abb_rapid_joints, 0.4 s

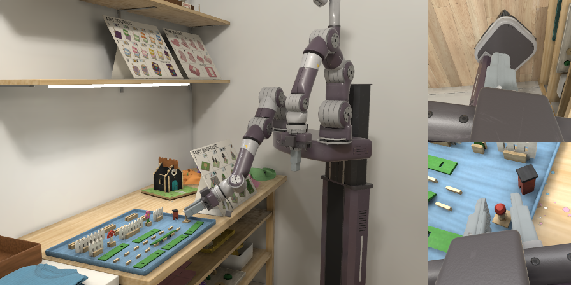R joints -36 70 57 16 -101 44 137, 606 22 46, 84 -23 -50, -26 -96 0, 28. L joints 25 -8 43 115 0 30 3, 300 301 252, 0 0 -100, 48 -88 0, 0. Torso joints 802. Base. Camera 1087 1585 550, -35 -93 -14, -94 35 -1
T_ROB_R: MoveAbsJ [-36.1,70.2,57.0,16.2,-101.3,43.9,137.4], vmax, fine, tool0;
T_ROB_R: g_MoveTo 28.0;
T_ROB_L: MoveAbsJ [25.2,-8.1,43.0,115.0,0.5,30.0,3.3], vmax, fine, tool0;
T_ROB_L: g_MoveTo 0.0;
Set_torso [801.8];
Set_base [0.0,0.0,0.0];

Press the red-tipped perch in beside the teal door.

T_ROB_R: MoveAbsJ [-35.4,73.5,54.3,15.0,-101.5,43.2,136.7], vmax, fine, tool0;
Set_base [-0.2,0.0,0.0];
